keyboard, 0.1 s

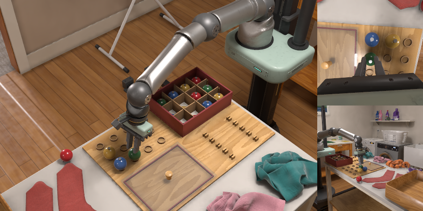R -99 1196 970, -13 98 -16, -76 0 65, 20. Base. Camera 1275, -1 72 70, 100 1 0

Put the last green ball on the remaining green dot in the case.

> f1
